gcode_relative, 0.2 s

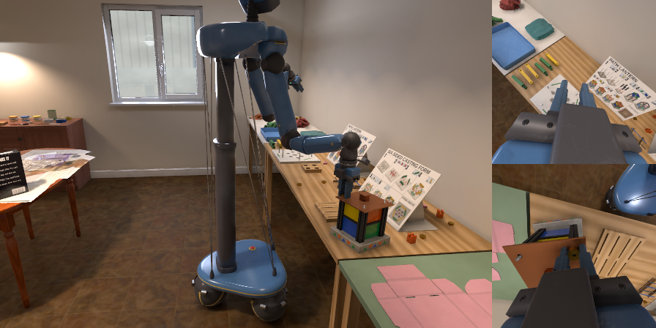R 286 -623 995, 0 0 -100, -31 95 0, 22. L 482 448 1315, 66 38 -65, 50 -87 0, 26. Base. Camera -366 -1728 1523, 20 93 -31, 98 -21 1

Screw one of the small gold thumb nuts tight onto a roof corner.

T1 G91 G1 X0.3 Y-0.3 Z-0.2 A0.1 B-0.2 C-24.4 S11.9
